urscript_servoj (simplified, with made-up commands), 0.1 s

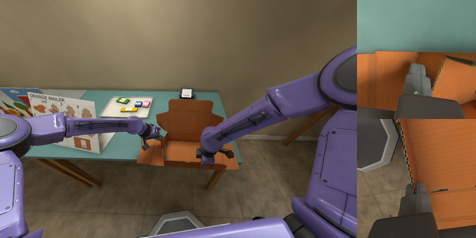R joints 145 14 22 132 -43 -35 -12, 358 -161 62, -2 0 -100, 98 -19 -2, 3. L joints 113 28 45 99 -44 -29 36, 532 43 58, 16 -51 -85, -24 -85 47, 0. Torso joints 681. Base. Camera 129 -8 638, 68 -8 -72, -12 -99 0
right: servoj([2.5318, 0.2476, 0.3757, 2.2979, -0.7447, -0.6080, -0.2020])
right: rq_move(248)
left: servoj([1.9665, 0.4932, 0.7778, 1.7224, -0.7594, -0.5102, 0.6299])
left: rq_move(255)
set_torso([0.681])
set_base([0.000, 0.000, 0.0000])

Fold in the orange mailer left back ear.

right: servoj([2.5263, 0.2492, 0.3745, 2.2947, -0.7417, -0.6058, -0.2002])
right: rq_move(255)
left: servoj([2.2619, 0.0811, 0.5431, 1.8524, -0.9697, -0.3296, 1.0995])
left: rq_move(254)
set_base([0.000, 0.000, 0.0004])
